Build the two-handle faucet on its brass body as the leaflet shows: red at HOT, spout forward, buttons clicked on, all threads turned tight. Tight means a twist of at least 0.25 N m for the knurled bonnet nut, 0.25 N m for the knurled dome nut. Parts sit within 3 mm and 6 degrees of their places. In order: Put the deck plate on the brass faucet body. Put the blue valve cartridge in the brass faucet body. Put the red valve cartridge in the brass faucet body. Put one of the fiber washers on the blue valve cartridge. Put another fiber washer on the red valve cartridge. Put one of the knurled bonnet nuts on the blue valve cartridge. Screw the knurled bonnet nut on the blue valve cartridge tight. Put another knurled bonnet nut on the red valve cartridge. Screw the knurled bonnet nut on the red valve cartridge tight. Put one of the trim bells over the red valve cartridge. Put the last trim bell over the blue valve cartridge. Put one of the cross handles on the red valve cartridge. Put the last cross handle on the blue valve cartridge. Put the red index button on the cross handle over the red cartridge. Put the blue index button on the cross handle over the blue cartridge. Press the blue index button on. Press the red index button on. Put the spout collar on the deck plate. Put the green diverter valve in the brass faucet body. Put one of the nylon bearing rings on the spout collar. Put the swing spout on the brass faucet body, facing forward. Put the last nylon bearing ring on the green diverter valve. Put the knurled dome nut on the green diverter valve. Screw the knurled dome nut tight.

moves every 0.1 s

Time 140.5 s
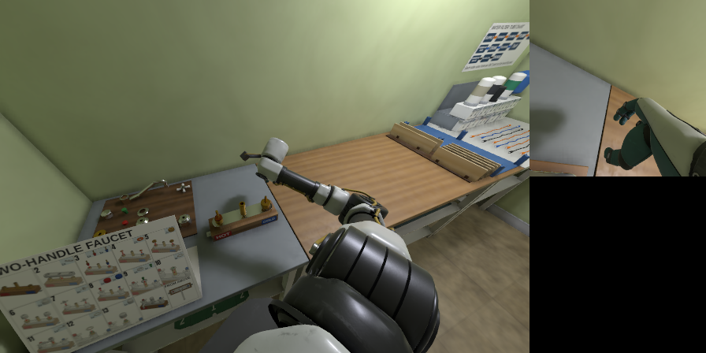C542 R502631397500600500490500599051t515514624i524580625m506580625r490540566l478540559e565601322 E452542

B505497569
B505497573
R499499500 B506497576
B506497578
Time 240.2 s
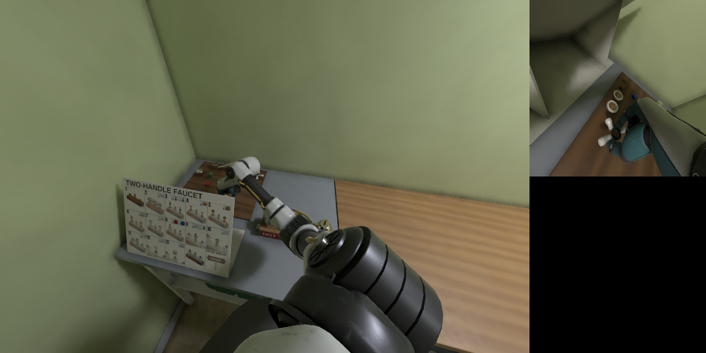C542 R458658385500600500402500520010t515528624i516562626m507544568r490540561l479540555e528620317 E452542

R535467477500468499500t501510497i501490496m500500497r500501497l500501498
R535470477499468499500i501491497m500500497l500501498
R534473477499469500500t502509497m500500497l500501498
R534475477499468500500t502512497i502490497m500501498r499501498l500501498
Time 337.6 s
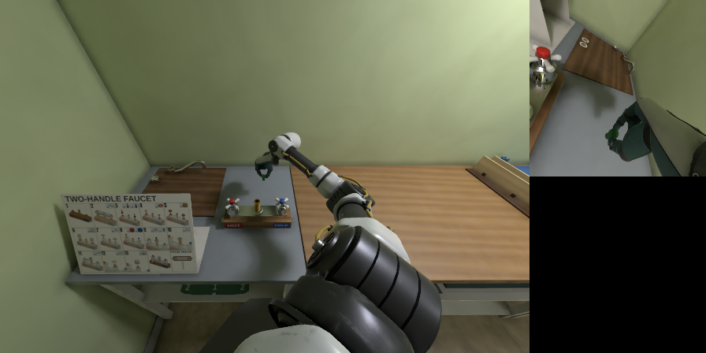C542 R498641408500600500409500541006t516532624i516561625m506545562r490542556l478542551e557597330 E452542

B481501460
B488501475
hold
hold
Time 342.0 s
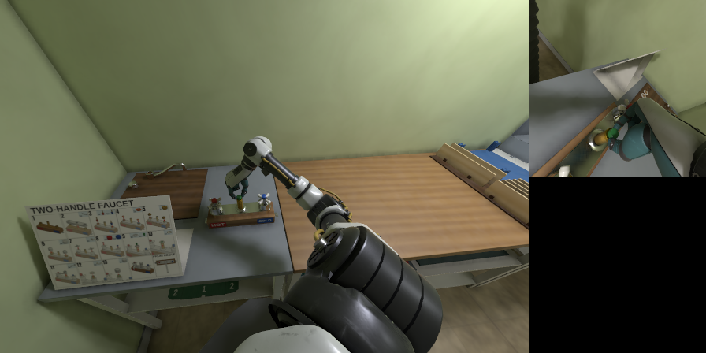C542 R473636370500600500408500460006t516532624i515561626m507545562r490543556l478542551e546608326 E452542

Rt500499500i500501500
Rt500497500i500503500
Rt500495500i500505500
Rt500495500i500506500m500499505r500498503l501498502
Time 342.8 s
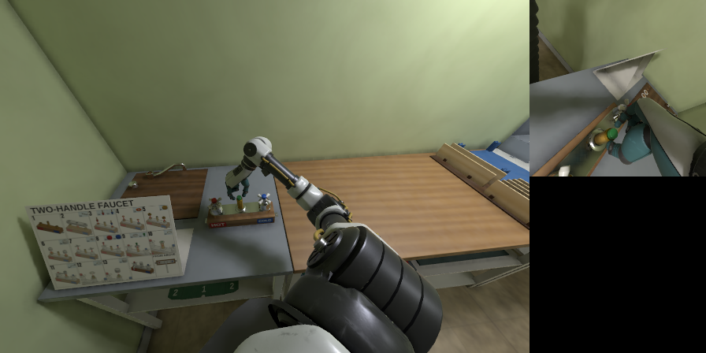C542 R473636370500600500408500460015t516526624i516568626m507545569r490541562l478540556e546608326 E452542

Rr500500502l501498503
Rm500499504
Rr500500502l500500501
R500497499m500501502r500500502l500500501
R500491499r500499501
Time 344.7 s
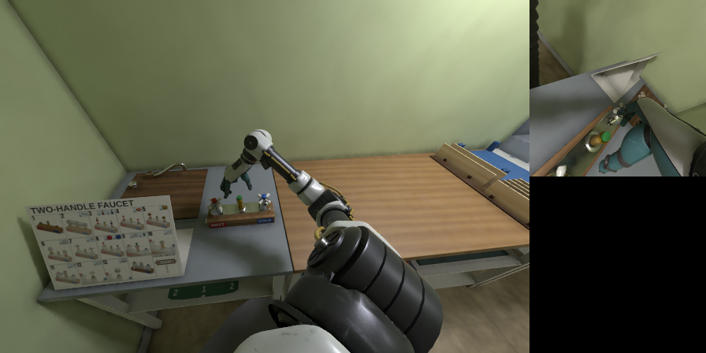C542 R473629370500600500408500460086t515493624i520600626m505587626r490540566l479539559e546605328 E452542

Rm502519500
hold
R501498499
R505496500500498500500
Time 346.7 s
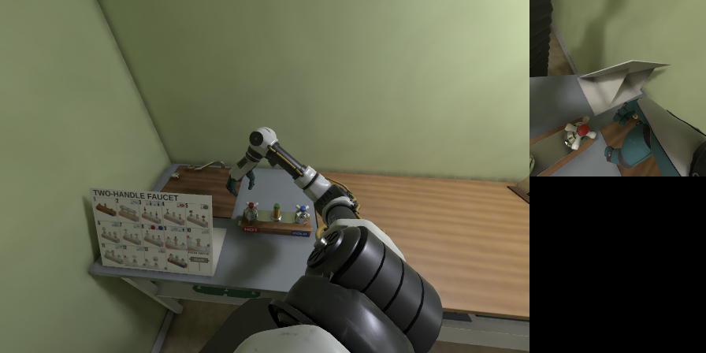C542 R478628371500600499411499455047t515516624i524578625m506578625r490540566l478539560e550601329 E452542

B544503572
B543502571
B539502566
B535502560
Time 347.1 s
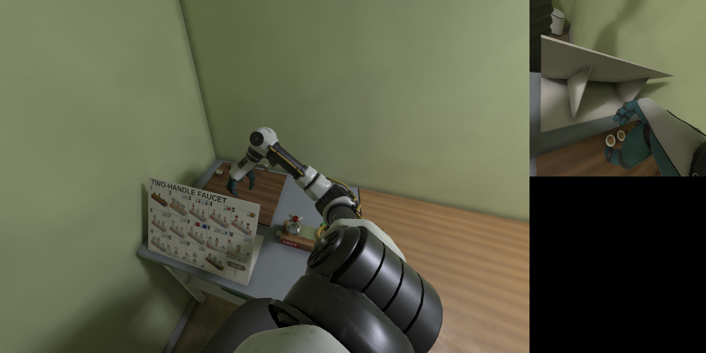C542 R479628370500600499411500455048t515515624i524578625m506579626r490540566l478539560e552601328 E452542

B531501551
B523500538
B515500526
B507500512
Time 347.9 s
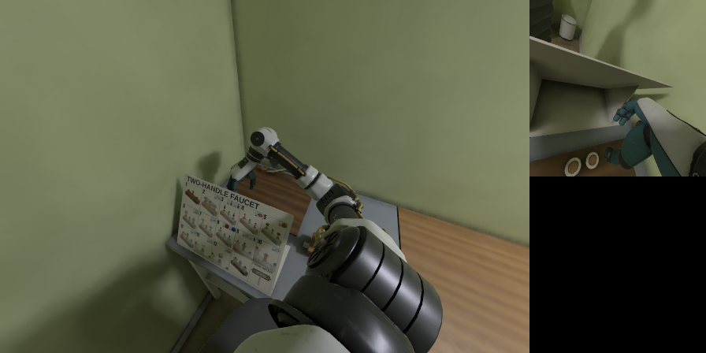C542 R479628371500600500411500455048t515515624i524578625m506579626r490540566l478539560e551601330 E452542

hold
hold
hold
hold
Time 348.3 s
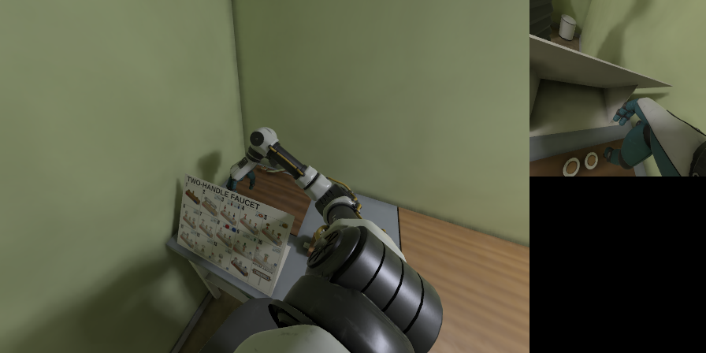C542 R479628371500600499411500455048t515515624i524578625m506579626r490540566l478539560e552601329 E452542

R507505500500498500500
R514514503500495500500
R521527506501493500500
R526539507501492500500
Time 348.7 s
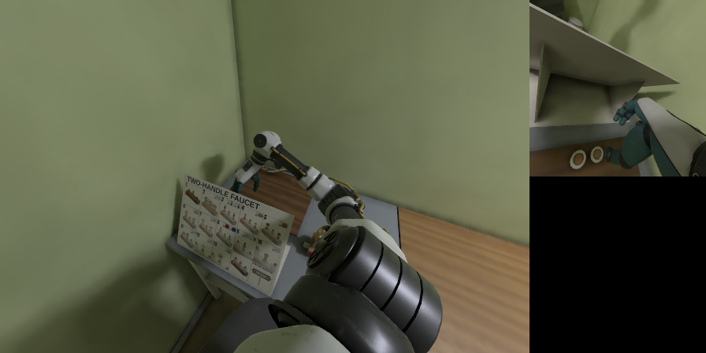C542 R484635373500600500414500450048t515515624i524578625m506579626r490540566l478539560e554601329 E452542

R525544506500492500500
R520544504500493500500
R511535502501496499500
R505522500501498499500
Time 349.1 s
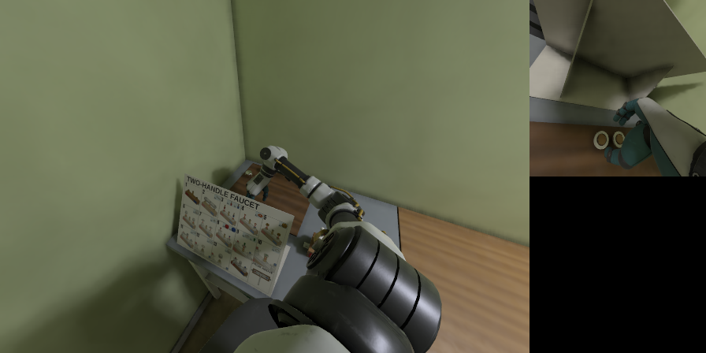C542 R493654375500600500419500442048t515515624i524578625m506579626r490540566l478539560e553605325 E452542

R501509499
R500502499
hold
hold
hold
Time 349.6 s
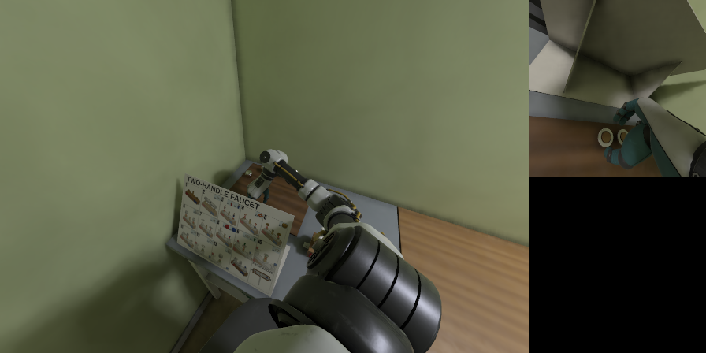C542 R493657375500600500419500441048t515515624i524578625m506579626r490540566l478539560e552607325 E452542

R499505499
R498513499
R498516499
R499515499
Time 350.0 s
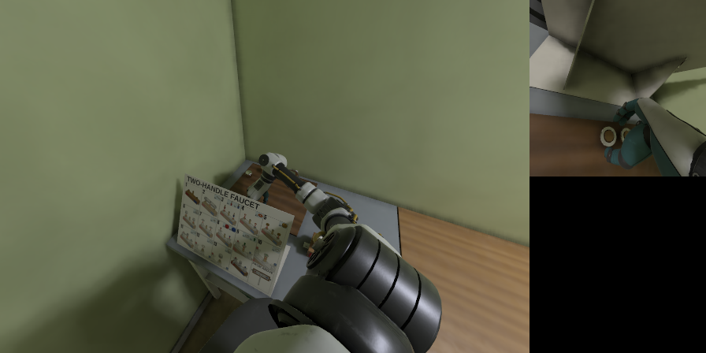C542 R493662376500600500419500441048t515515624i524578625m506579626r490540566l478539560e549609324 E452542

R500513499
R500509499t500506500i500495500m500495500
R500503499
R500500499t500506500m500495500
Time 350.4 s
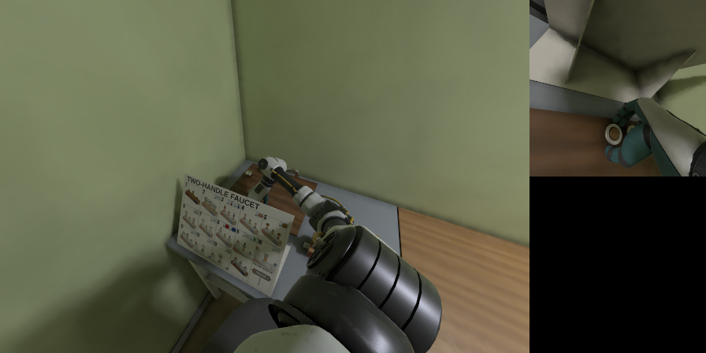C542 R493667376500600500419500441041t515519624i524574625m506575626r490540566l478539560e547611323 E452542

Rt500504500i500496500m500494500
Rt500504500i500496500
Rt501500500i500499500m500499500
Rt500504499i500499500m500498499r500500499l500500499
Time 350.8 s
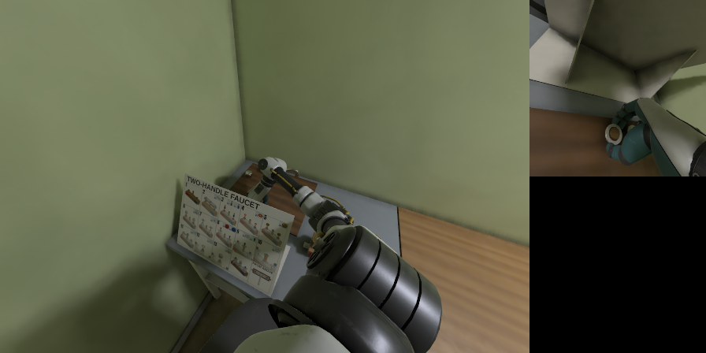C542 R493667376500600500419500441033t515522624i524571625m506570626r490540566l478539560e547611323 E452542

Rt500506499i500499500m500497499r500500497l501500497
R500497498t500503499i500499500m500498499
R500490499t500503500i500498500m500497500r500500497
R499481499500501500500t501504499m500497499r500500497l500500498
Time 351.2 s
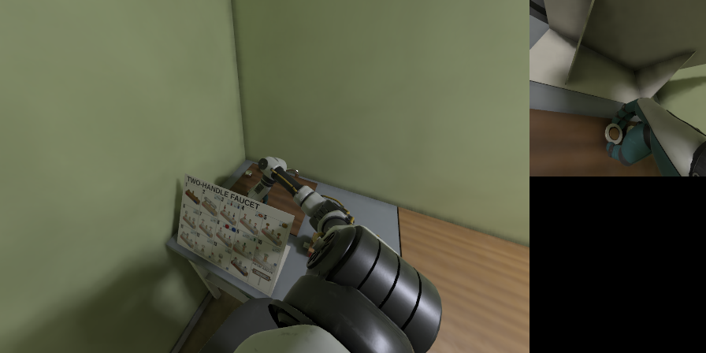C542 R493665376500600500419500441032t515524624i524571625m506570625r490540563l479539557e548610323 E452542

R497471497t501505499i500497499l500500498
R493462494500501500500r500501498l500500498
R486452491500502500500t500506499m500497499r500501498l500501498
R479446487500504500500
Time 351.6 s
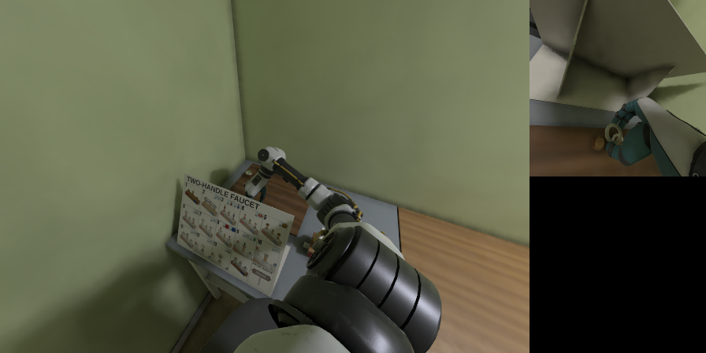C542 R490650374500600501418500443031t515524624i524570625m506569625r490541560l479540555e553605326 E452542

R475447485500504500500t500507499i499497500m500496499r500501498l500501498
R474453484499504500500t501508499i499496500
R478466487499504500500r499501498l500501498
R485479491r499501498
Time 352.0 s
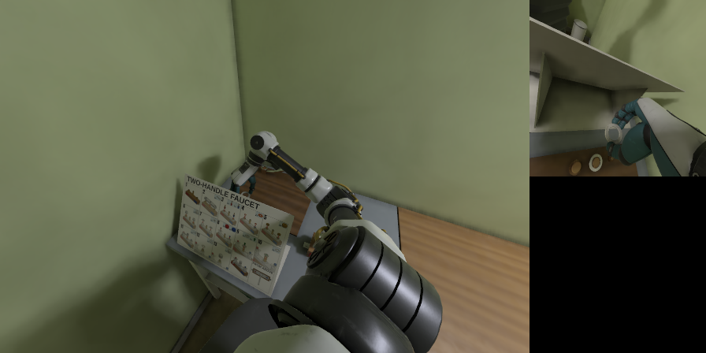C542 R480630368500600500415500448030t515524624i524570625m506569625r490542558l478541552e552602329 E452542

R492490495
R497496498
hold
hold
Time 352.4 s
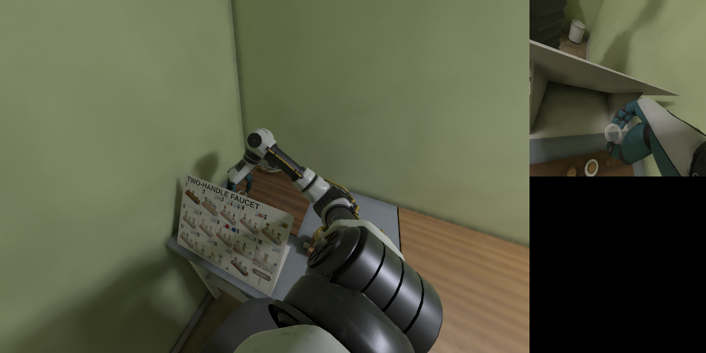C542 R478628367500600500414500448030t515524624i524570625m506569625r490542557l478541552e550602329 E452542

Rt500506499m500497499 B500500499
B496500493
Ri500497499 B489500481
B482501467
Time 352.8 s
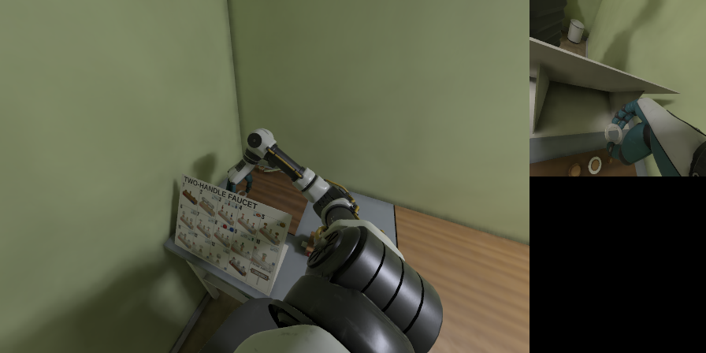C543 R478628366501600499414500448030t515524624i524570625m506569625r490542557l478541552e552602328 E452542

Rt501506499 B475501454
R504497496501501501500t501507499 B469501444
Rt501508498i499496499 B465502436
Rm500496499 B462503430
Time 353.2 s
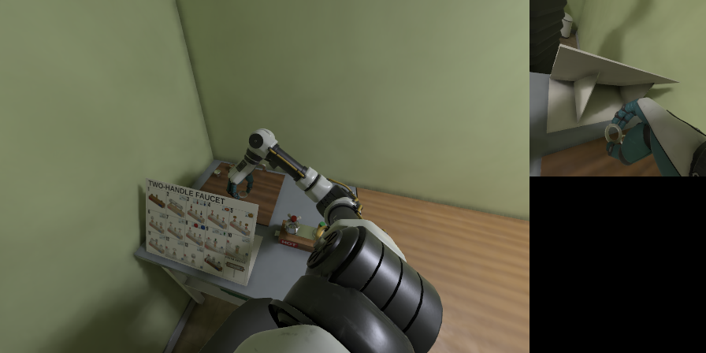C542 R478628366500600500414500449030t515524624i524570625m506569625r490542557l478541552e552601328 E452542

Rr500501499 B462503428
B462503428
B463502432
B466502437
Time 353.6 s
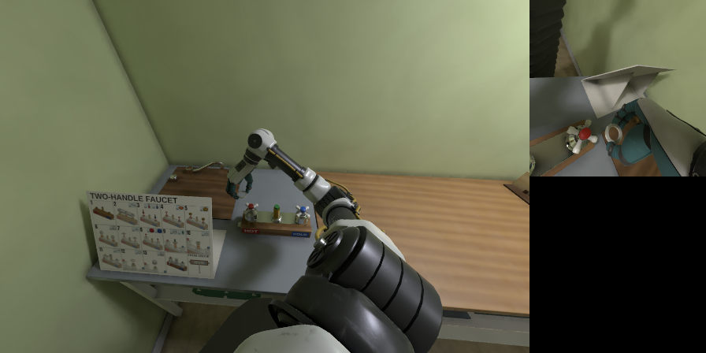C542 R477628367500600500414500449030t515524624i524570625m507569625r490543556l478541551e550602329 E452542

B471502445
B477501456
B482500467
B490500481
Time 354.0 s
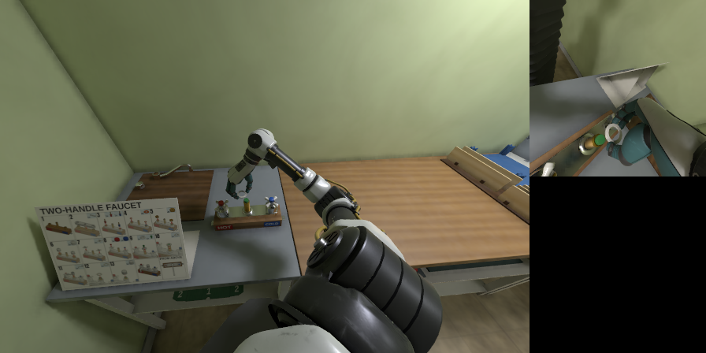C542 R477628367499600500414500449030t515524624i524570625m507569625r490543556l478541551e550602330 E452542

hold
hold
hold
hold
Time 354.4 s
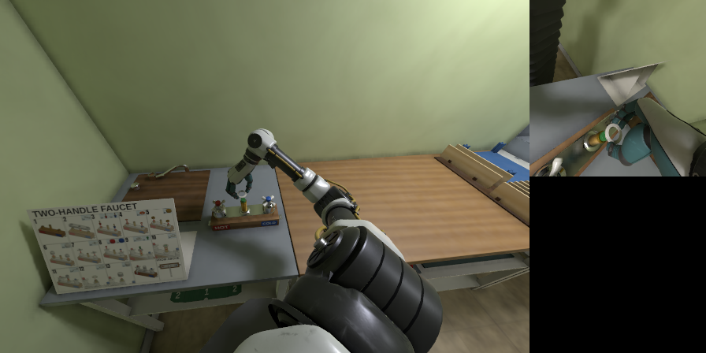C542 R478628367500600500414500449030t515524624i524570625m507569625r490543556l478541551e551602329 E452542

hold
hold
hold
hold
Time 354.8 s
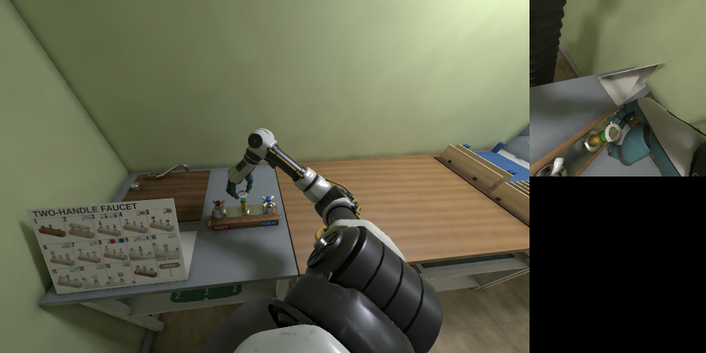C542 R478628367500600500414500449030t515524624i524570625m507569625r490543556l478541551e551602329 E452542

hold
R500504498
R502508496
R502509496
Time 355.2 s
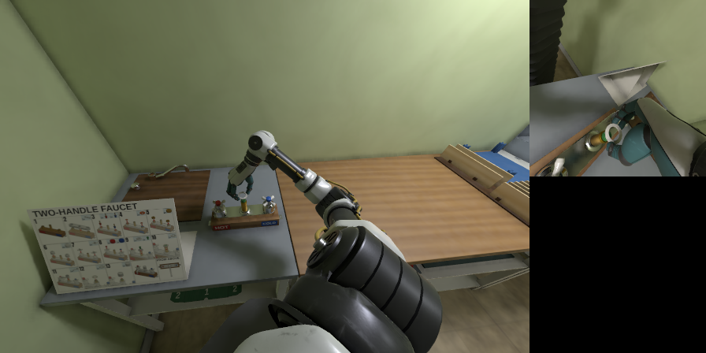C542 R478630367500600500414500449030t515524624i524570625m507569625r490543556l478541551e552602328 E452542

R501508498
hold
R499501499
hold
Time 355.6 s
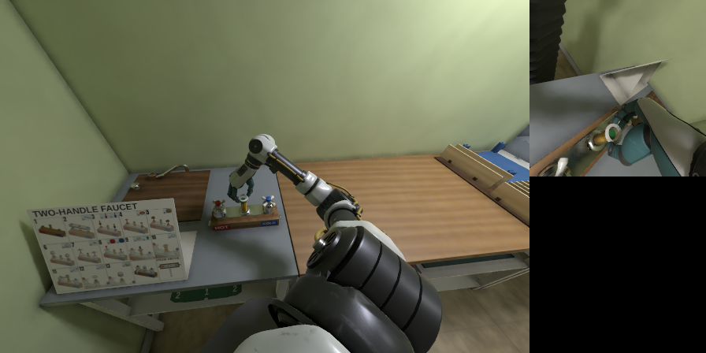C542 R478633366500600500414500449030t515524624i524570625m507569625r490543556l478541551e552603327 E452542

hold
R500498498
hold
hold
hold
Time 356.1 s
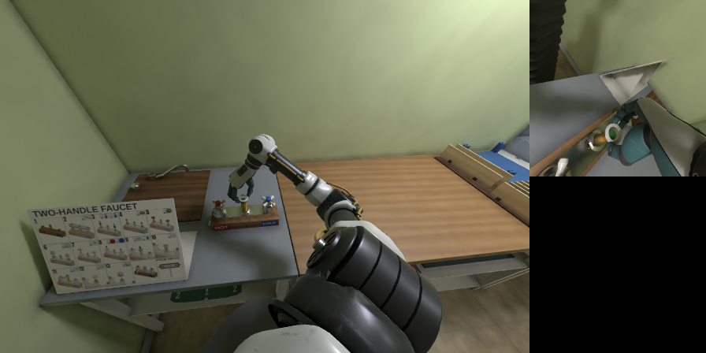C542 R478633366500600500414500449030t515524624i524570625m507569625r490543556l478541551e552603327 E452542

R499499499500499499500
R499501499
R499504499
R500506499500500500500
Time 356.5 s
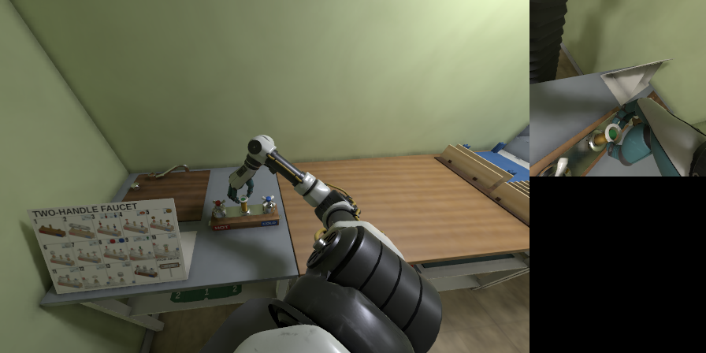C542 R478634366500600500414500448030t515524624i524570625m507569625r490543556l478541551e551604327 E452542

R500506499
R500505499
R499503500
R498501500
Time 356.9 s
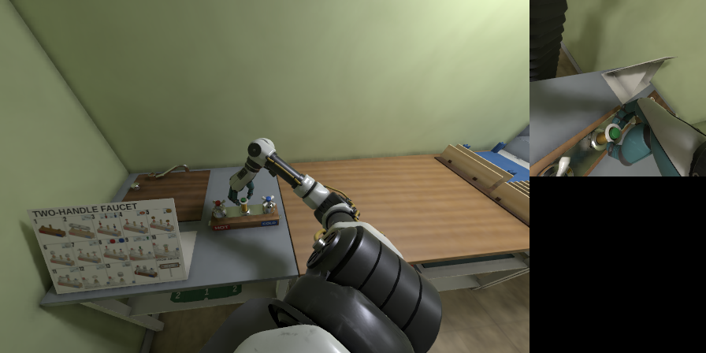C542 R478637366500600500414500448030t515524624i524570625m507569625r490543556l478541551e550606326 E452542

hold
R499499498
R500499497
R501499497
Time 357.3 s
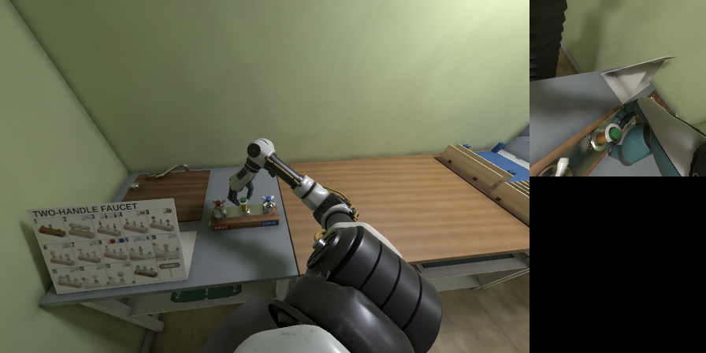C542 R478637366500600500414500448030t515524624i524570625m507569625r490543556l478541551e550606326 E452542

hold
R501499499
R501499500
R500499501
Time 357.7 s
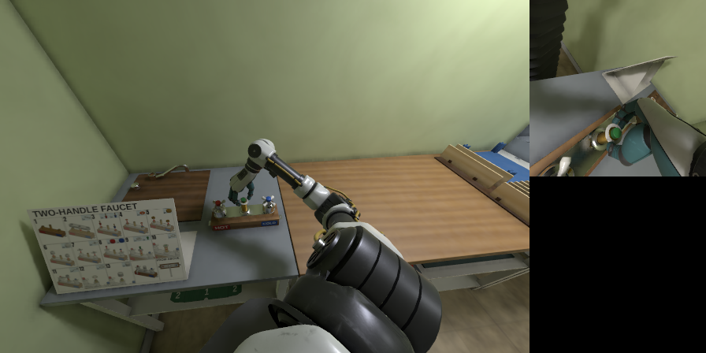C542 R479638366500600500414500448030t515524624i524570625m507569625r490543556l478541551e551606326 E452542

R499499500
R498499499
R499500498
hold
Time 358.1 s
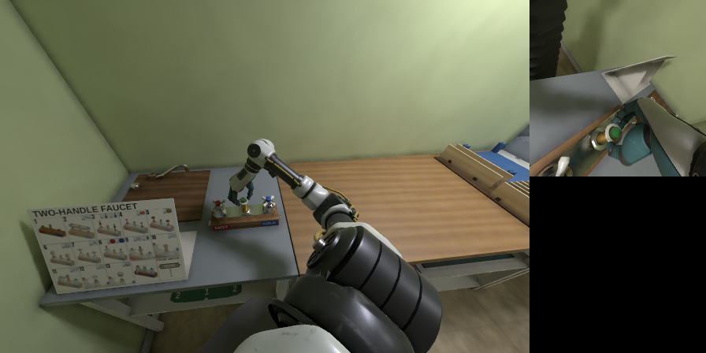C542 R478638366500600500414500448030t515524624i524570625m507569625r490543556l478541551e550606326 E452542

R500500498
hold
hold
hold
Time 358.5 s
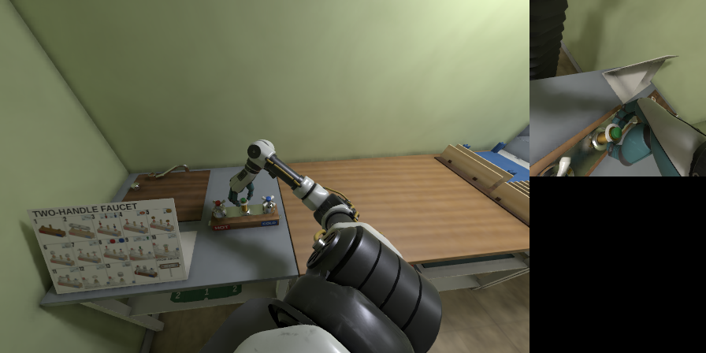C542 R478638366500600500414500448030t515524624i524570625m507569625r490543556l478541551e550606326 E452542

R500504499
R500511499
R499515499
R499515499
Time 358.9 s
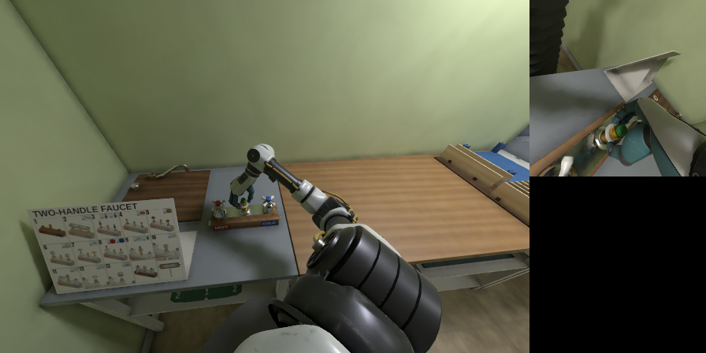C542 R478644366500600500414500448030t515524624i524570625m507569625r490543556l478541551e549609324 E452542

R500514498
R500512498
R500510499
R500507499t501506499m500497499
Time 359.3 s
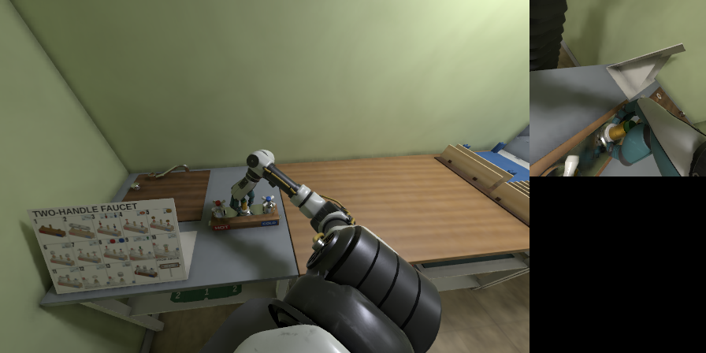C542 R478650366500600500414500448030t515524624i524570625m507569625r490543556l478541551e548611322 E452542

Rt500502500i500499500m500499500
R500500499t500499500i500501500m500501500
Rt500497500i500503500m500504500
Rt500495500i500505500m500506500
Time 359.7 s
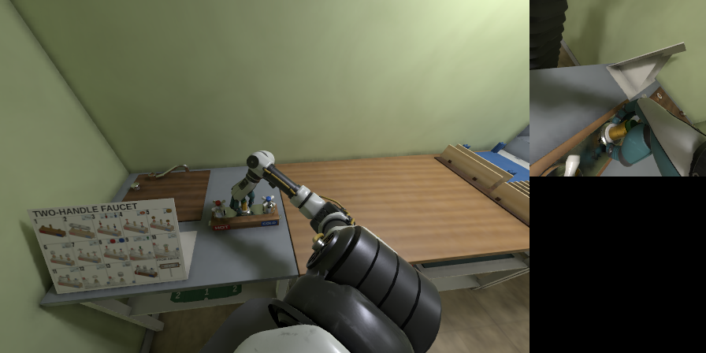C542 R478650366500600500414500448033t515522624i524571625m506570625r490543556l478541551e548612322 E452542

hold
Ri500502500
Rm500504501r500500501
Rr500498504l500499504
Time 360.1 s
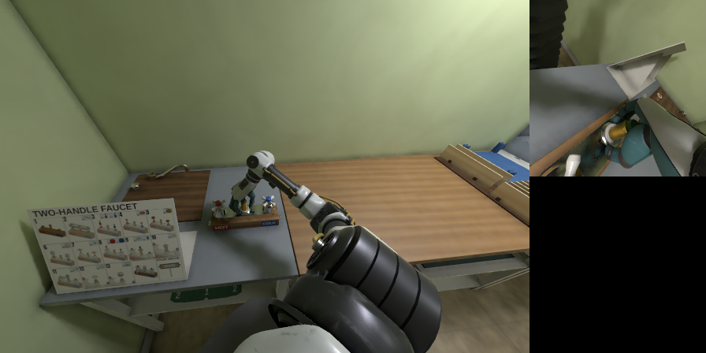C542 R478650366500600500414500448042t515518624i524575625m507576625r490543557l478541552e548612322 E452542

Rt500499500i500501500r500499504l500499503
Rr500497504l501497504
Rr500498504l501498503
Rl501499503
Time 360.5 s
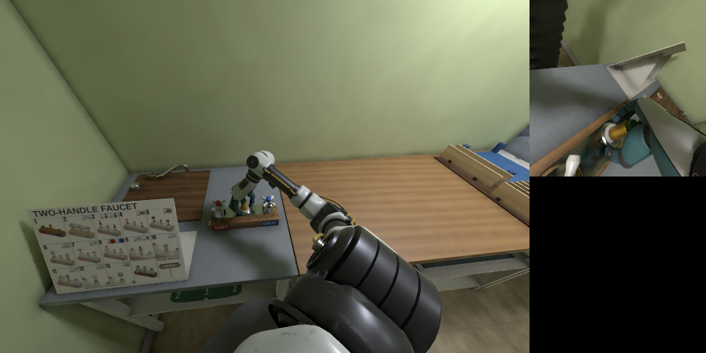C542 R478650366500600500414500448043t515518624i524576625m507577625r490540562l479539556e548612322 E452542

R499496499
R499487499r500500502l500500502
R500475499t500501500m500499500r500501503l500500502
R500464499t500505499i500498500m500497499r500501501l500501501
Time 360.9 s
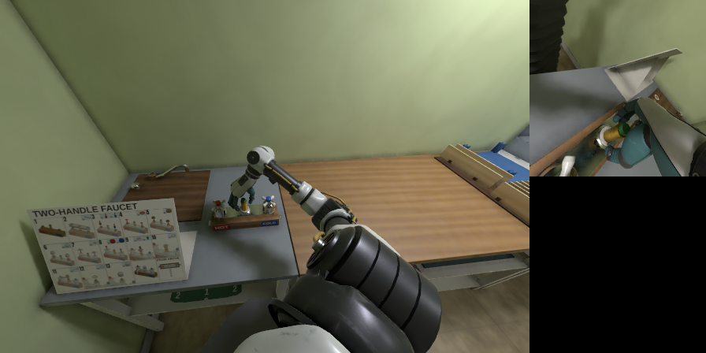C542 R478643366500600500414500448043t515518624i524576625m506576625r490540565l478539559e549609323 E452542

R500458499t500500501i500501500m500499500r500501501l500501501
R500465505500503501500t500504500i500498500m500498500l501500500
R500474514500507502500t500499500i500501500m500501500
R502483530501515504500i500499500m500499500
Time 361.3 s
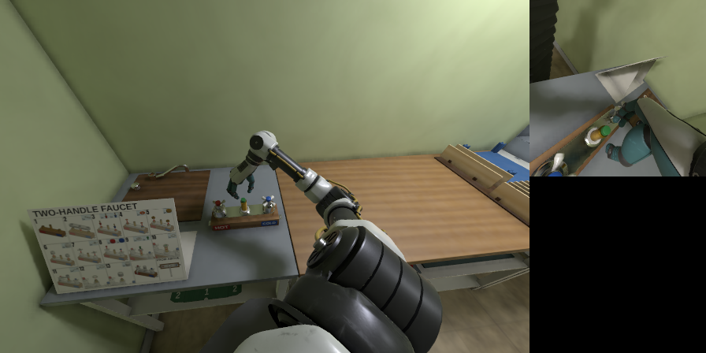C542 R478630371498600500411498455039t515521624i524575625m506575625r490541566l479539559e552602329 E452542

R504488545503523506500
R507493551504528507500
R509494551505530507500
R512495547507531507500
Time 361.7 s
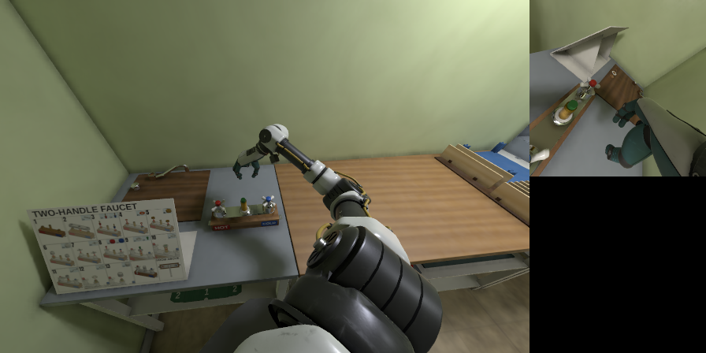C542 R481627393490599509401490495040t515519624i524575625m506574625r490541566l479539559e556596330 E452542

R515496543508531506500
R519497539508532505500
R521498534509531504500
R523498529510531503500
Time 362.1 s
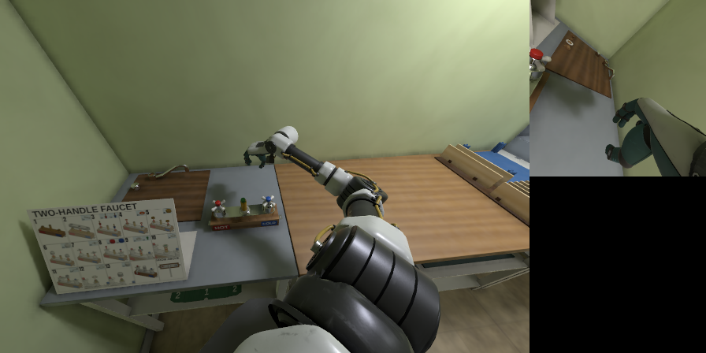C542 R490626411491596525410482540040t515519624i524575625m506574625r490541566l479539559e564592328 E452542

R525498525510531503500
R528498520510531502500
R530499516510531500500
R533499512510530499500
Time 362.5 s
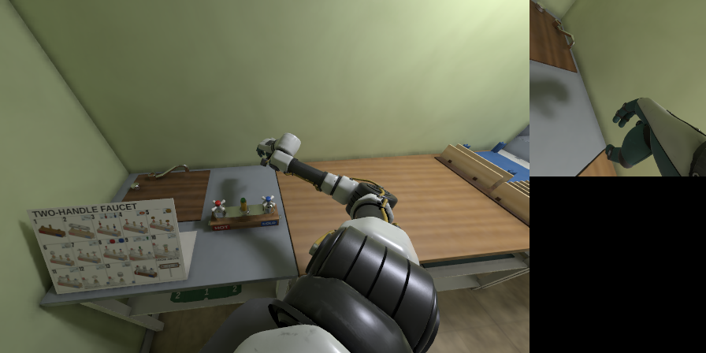C542 R503626421504592539437472573040t515519624i524575625m506574625r490541566l479539559e569593324 E452542

R536500508509531498500
R540500504509531497500
R542501500509531496500
R545501496508531494500
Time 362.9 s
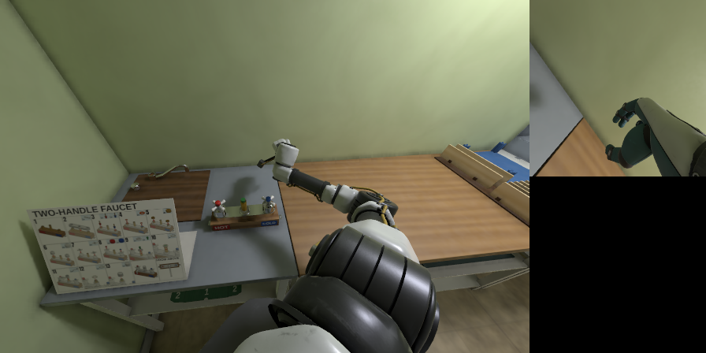C542 R522626423528586544474463589040t515519624i524575625m506574625r490541566l479539559e570598321 E452542

R549501492507532494500
R552501487507532493500
R554503484506531492500
R556503480504530491500
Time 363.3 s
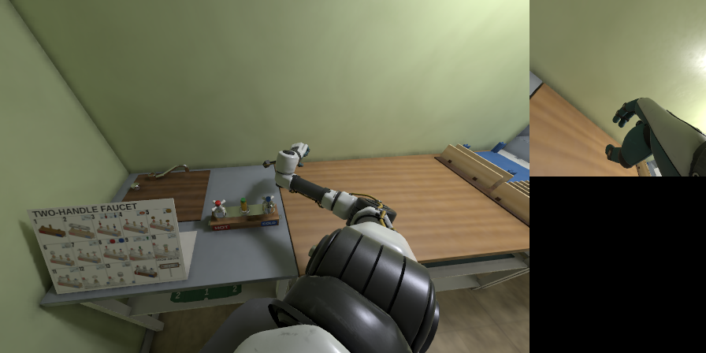C542 R546627418554578532512455588040t515519624i524575625m506574625r490541566l479539559e570601318 E452542

R557503478503529492500
R555504477502527492500
R550505477501524492500
R537505481501518494500
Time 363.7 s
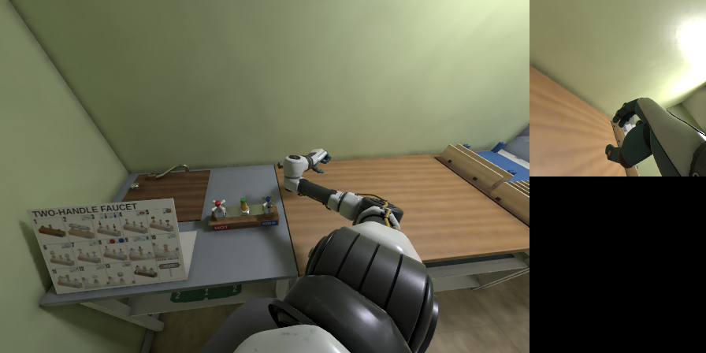C542 R569629408570571512538449577040t515519624i524575625m506574625r490541566l479539559e573599317 E452542

R523505487500511496500
R511503492499506498500
hold
hold
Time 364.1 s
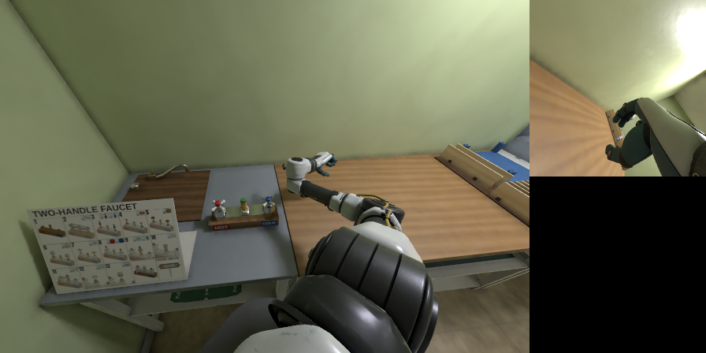C542 R574630405572569506543449574040t515519624i524575625m506574625r490541566l479539559e573599317 E452542

hold
B501500501
B505501508
B512502521
